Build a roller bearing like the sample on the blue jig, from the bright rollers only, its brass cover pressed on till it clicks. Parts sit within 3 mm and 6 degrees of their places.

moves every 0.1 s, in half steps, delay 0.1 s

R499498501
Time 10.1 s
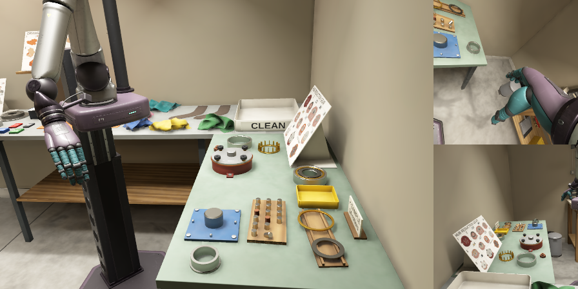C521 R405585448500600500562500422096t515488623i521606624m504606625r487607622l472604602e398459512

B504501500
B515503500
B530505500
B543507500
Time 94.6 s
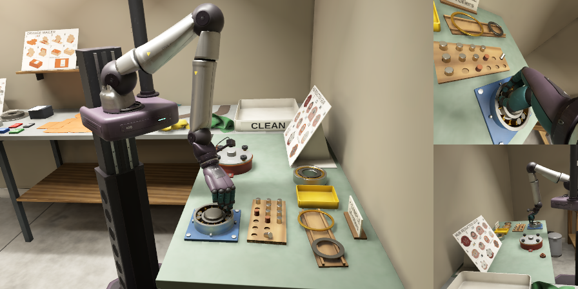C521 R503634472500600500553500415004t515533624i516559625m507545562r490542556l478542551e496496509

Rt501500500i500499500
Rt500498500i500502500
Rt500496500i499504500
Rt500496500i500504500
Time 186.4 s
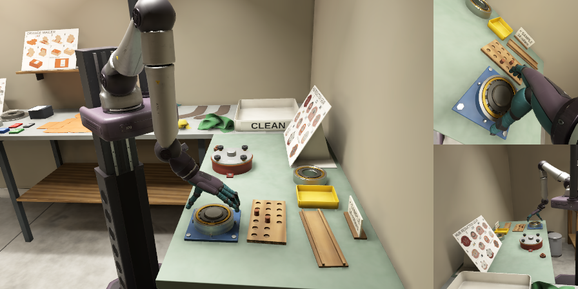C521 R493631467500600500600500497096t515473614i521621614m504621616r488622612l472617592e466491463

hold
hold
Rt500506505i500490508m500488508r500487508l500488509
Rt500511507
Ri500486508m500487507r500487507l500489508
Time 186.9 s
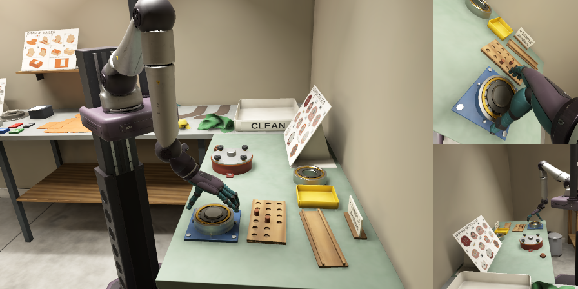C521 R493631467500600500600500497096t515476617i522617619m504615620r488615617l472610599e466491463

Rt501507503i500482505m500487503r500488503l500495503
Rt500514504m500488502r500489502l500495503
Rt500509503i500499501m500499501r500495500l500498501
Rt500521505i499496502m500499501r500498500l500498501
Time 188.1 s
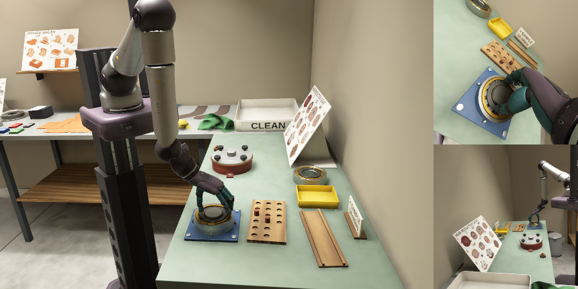C521 R493631467500600500600500497072t515506626i521592627m504594625r488597621l472597606e466491463

R500506497
R500508497
R500508500
R499508501
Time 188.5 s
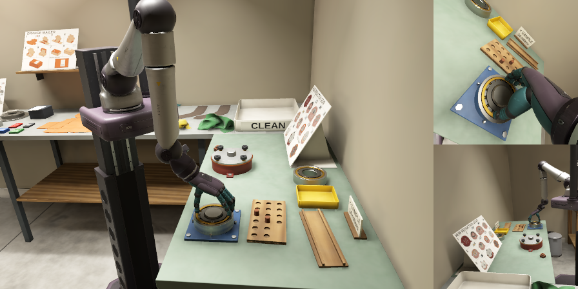C521 R494632467500600500600500497084t515497624i521596626m504596626r488597621l472597606e466492463

R497508503
R496510501
R496512501
R494514500
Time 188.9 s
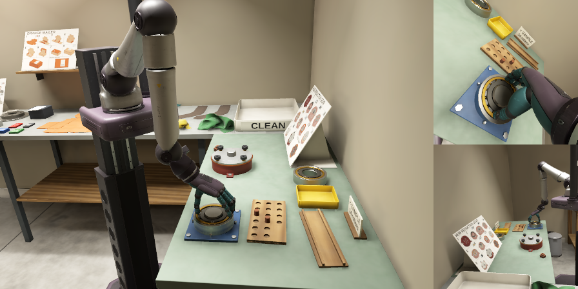C521 R494633467501600500600499497085t515497624i521596626m504596625r488597621l472597606e467493463

R493516501
R493520501
R493522501
R493524501t501501501e516522499
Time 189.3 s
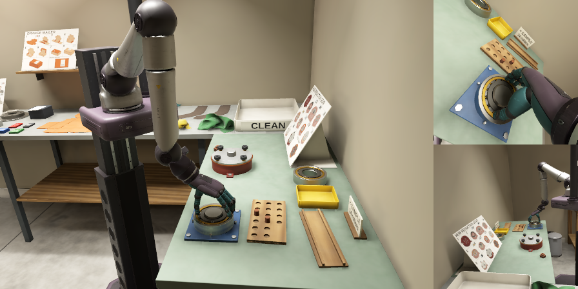C521 R494633467501600500600499497085t515496624i521597626m504597624r488597621l472597606e467494462

R490528501m499500502
R490530501
R490534501
R490538501t501501500
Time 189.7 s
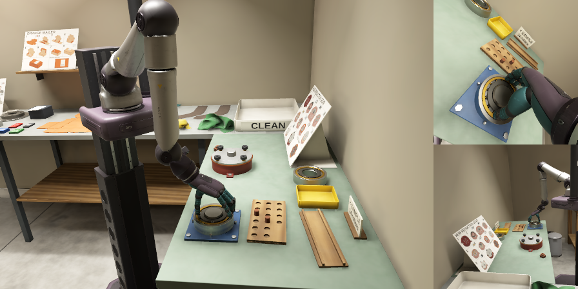C521 R494633467501600499600499497085t514497625i521596626m504596624r488597621l472597606e468494463

R487540501m499501502
R487542501t502502500i501500499
hold
R501500499500500500500m500501503
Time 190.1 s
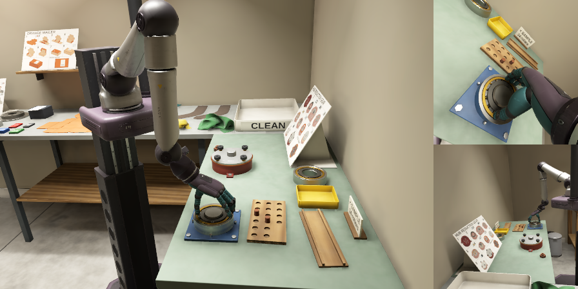C521 R494633467501600499600499497086t514496624i521597625m504597624r488597621l472597606e468494463

R500500497t502503501
Rt502502501i500500501
Rt501500500m499501502
Rt499500500m498502501
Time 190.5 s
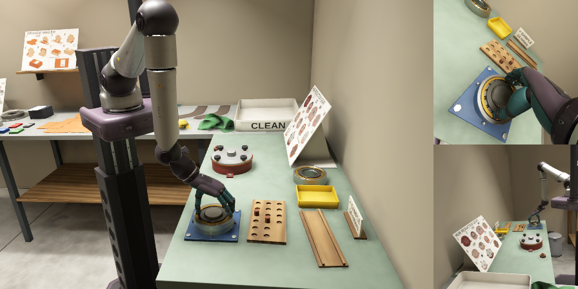C521 R494633467502600499600498497083t516498625i521597625m505595626r488597621l472597606e468494463

hold
R499502501t499499500m498503500
hold
R499500501
R497492500t500494500i500505500m499508499r500506500l500504498
R496474499t500493499m499509498
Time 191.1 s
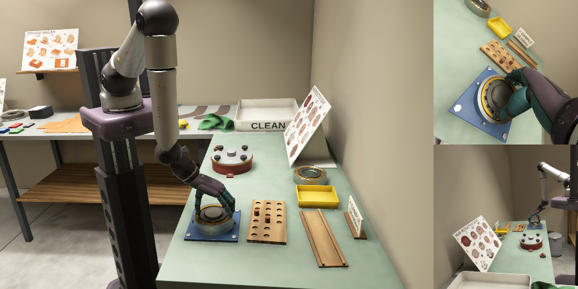C521 R494633467502600499600498497084t515497625i521597626m503596627r488597621l472597606e468494463

R492452486t500495499m500508498
R483432463501500501500t500499500m501501499
R475422440m501498500
R470420426501500504500
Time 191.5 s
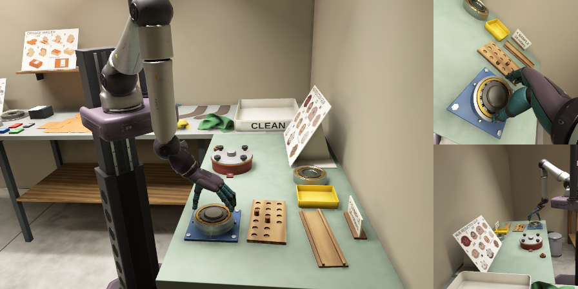C521 R493626464501600499600499497096t515491624i522602625m503605625r488603621l472601604e463487465

R471430428
R477448442
R483468460501500501500
R488484476
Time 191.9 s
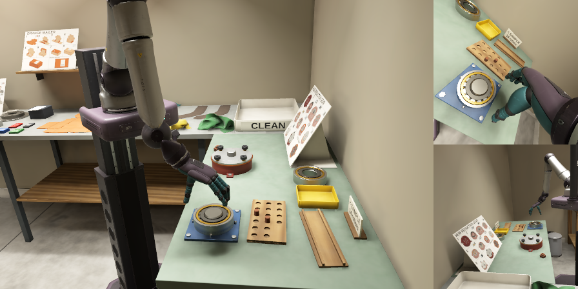C521 R489613452499600500600501497096t515491624i521602626m504603625r488603621l472601604e450476466

R493494487
hold
hold
hold
